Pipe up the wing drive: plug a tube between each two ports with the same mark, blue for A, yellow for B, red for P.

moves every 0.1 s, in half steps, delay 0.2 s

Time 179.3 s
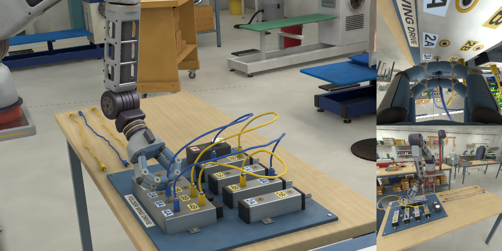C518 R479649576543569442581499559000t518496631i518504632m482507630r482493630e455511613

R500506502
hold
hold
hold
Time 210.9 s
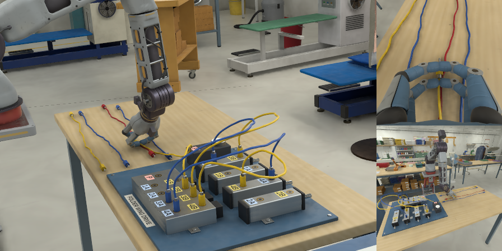C518 R450665712464573558585500553000t518496631i518504632m482507631r482492631e455526668

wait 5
R500492500
R500486500
R500476500
R500470500
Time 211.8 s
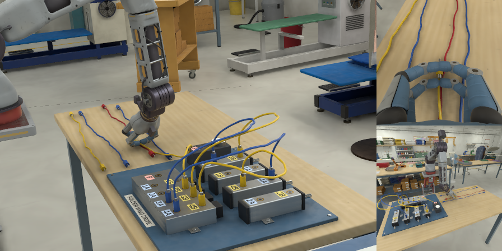C518 R450664712464573558585500553000t518496631i518504632m482507631r482492631e455526668

R500470500
R500478502
R498488500
R500494500
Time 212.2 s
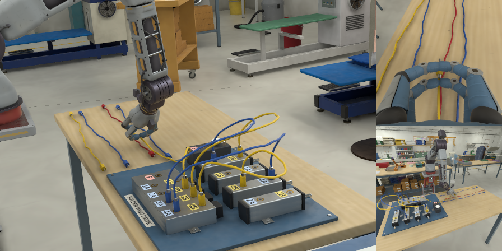C518 R450659712464573558585500552000t518496631i518504632m482507631r482492631e453521667

hold
hold
hold
hold
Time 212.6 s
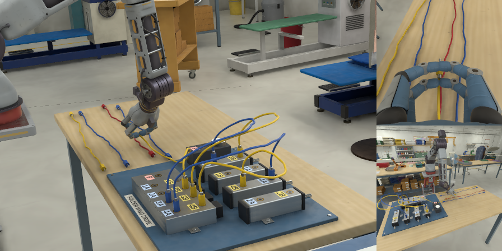C518 R450657712464573558585500552000t518496631i518504632m482507631r482492631e452519667

hold
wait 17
R500496500
R501478496
R504454489498500500500
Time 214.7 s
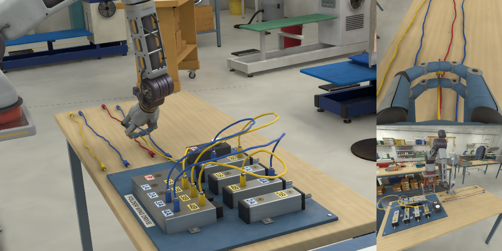C518 R450657712464573558585500552000t518496631i518504632m482507631r482492631e452519667

R516432462496500497500
R527420436495500497500
R538414414493502496500
R542416403491502496500
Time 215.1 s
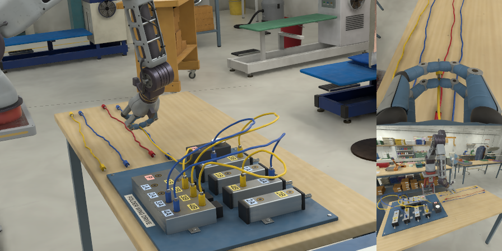C518 R453645705465575557585500552000t518496631i518504632m482507631r482492631e448507660

R546416397491502494500
R544418397491500494500
R544418397491500496500
R546418397491500496500
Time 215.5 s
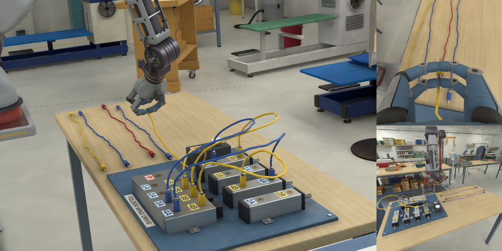C518 R460630687469579553586500551000t518496631i518504632m482507631r482492631e443495647

R546416397491500496500
R546416397491502494500
R546418397491502494500
R546418397491500496500
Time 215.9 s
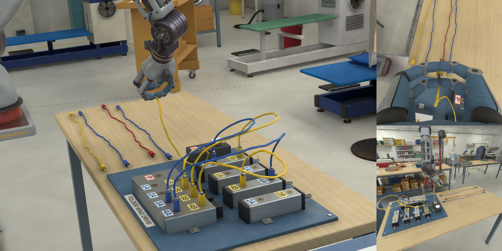C518 R471610663473583548587500550000t518496631i518504632m482507631r482492631e432482631

R546420397489500496500
R546422395489502494500
R546426393491502494500
R549430392491502494500
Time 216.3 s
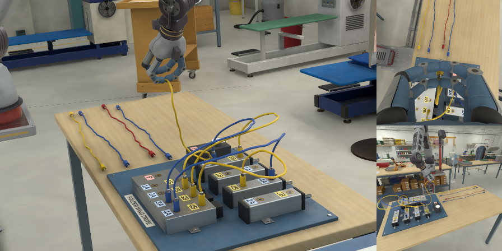C518 R479596644476587543587500549000t518496631i518504632m482507631r482492631e426477624

R549434390491502494500
R550436388489502494500
R550440384489502494500
R550444384489502494500
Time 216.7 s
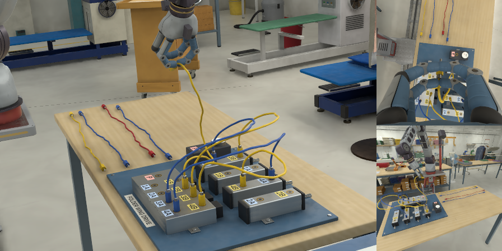C518 R489581621481590538588499548000t518496631i518504632m482507631r482492631e422475616

R551446382489502494500
R552446384489502494500
R553446382491502494500
R555450383489502492500
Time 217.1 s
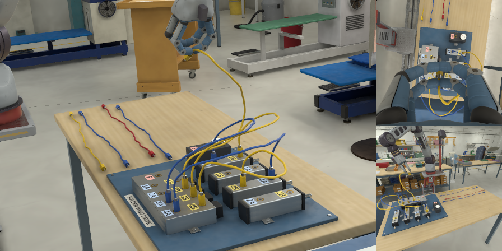C518 R500568593486594531589499546000t518496631i518504632m482507631r482492631e425479605

R562466386486502491500
R570488398482500488500
R579538433476500487500
R584580470473500484500
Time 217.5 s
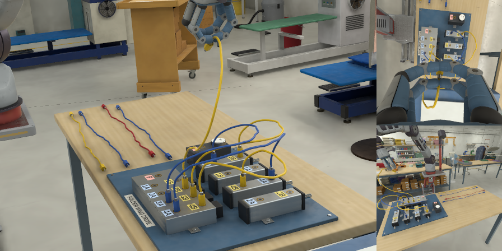C518 R511561572491597524589497546000t518496631i518504632m482507631r482492631e430486598

R586608499471500482500
R582616507469498481500
R581616513469498481500
R581618515469498481500
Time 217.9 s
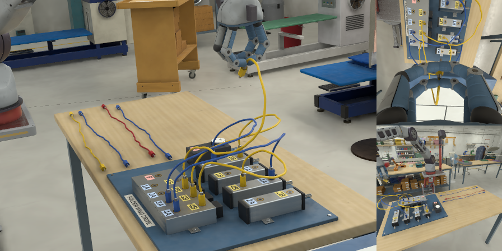C518 R528577565501600506589496546000t518496631i518504632m482507631r482492631e440496596

R579618514469500481500
R574618517469498481500
R559614520469498481500
R540608523467498481500
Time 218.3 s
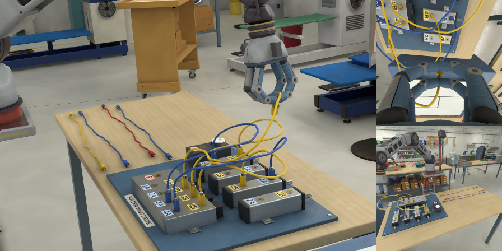C518 R545600566512598484588496547000t518496631i518504632m482507631r482492631e450507601

R519600526467498481500
R504592529469498481500
R494584531471498482500
R492580531473498484500
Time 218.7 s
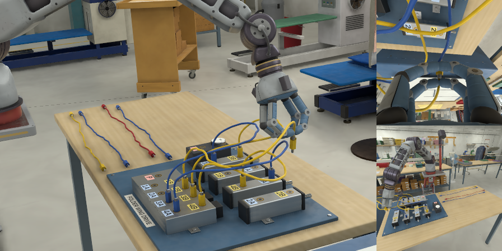C518 R552621569524590463587497549000t518496631i518504632m482507631r482492631e457516608

R490576531473498484500
R490570527475500485500
R494556521480500488500
R497538514486500491500
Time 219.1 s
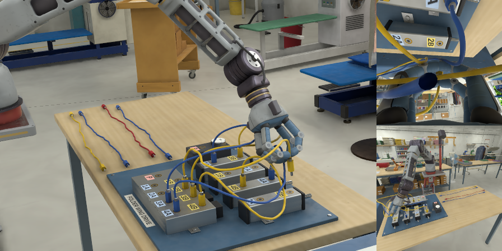C518 R551637574534578447586497551000t518496631i518504632m482507631r482492631e461522615

R496520507491500494500
R497508504
hold
R500502500
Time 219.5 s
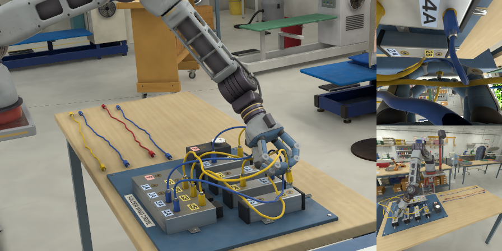C518 R550644577538571441586497551000t518496631i518504632m482507631r482492631e463528620

hold
hold
hold
hold
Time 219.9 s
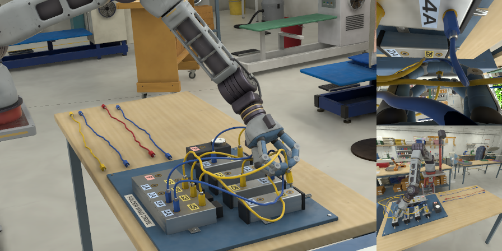C518 R550644577538571441586497550000t518496631i518504632m482507631r482492631e464529620

hold
R496508497
R493516496
R495520495
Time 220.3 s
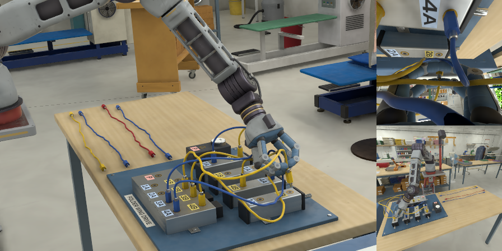C518 R550644577538571441586497551000t518496631i518504632m482507631r482492631e464529620

R499514496
R501512496
R500510500
hold
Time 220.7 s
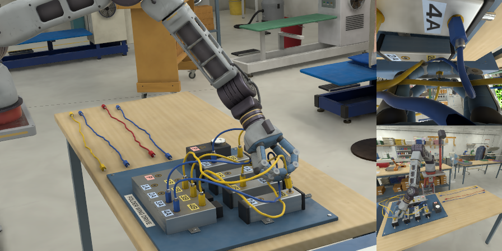C518 R549647576537571441586497550000t518496631i518504632m482507631r482492631e464531619

hold
hold
R506506501492500519500
R514508503489500534500
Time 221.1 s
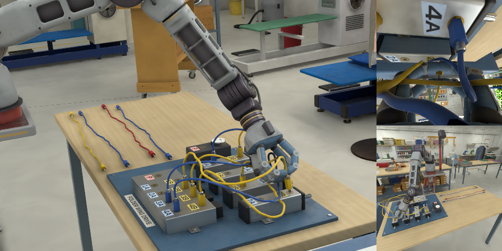C518 R550648576538571441586497550000t518496631i518504632m482507631r482492631e464531619

R513518507492498529500
R502528502
R498530500
R496534497
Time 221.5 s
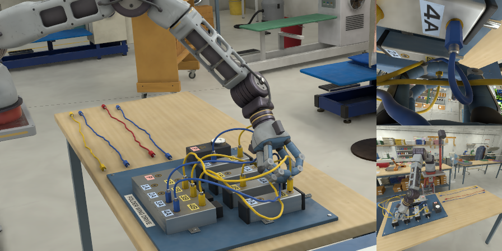C518 R551649576526573437585513551000t518496631i518504632m482507630r482492631e466537621

R497534493m500466467r500535467
R499524494
R497512495m500466468
R496498499
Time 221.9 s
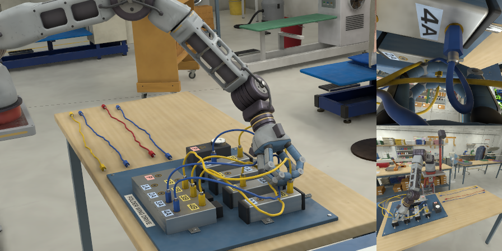C518 R552651576527573437585513551000t518496631i518504632m482506629r482491630e467540621

R496494501
R498494500m500466466
Rt500523479i500465465m500467468r500534468
Rt500520483i500468471m500470474r500531474
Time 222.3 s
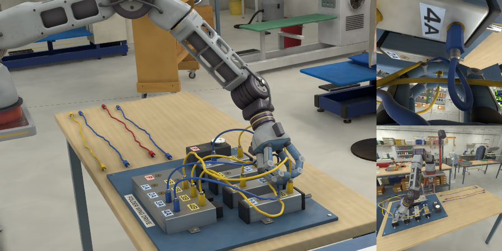C518 R551650576526573437585514551000t518496631i518504632m482506631r482492631e466538621

Rt500517486i500472477m500474479r500527479
Rt500514489i500477482m500479484r500522484
Rt500512490i500479484m500481486r500520486
Rt500505494i500488490m500489491r500512491
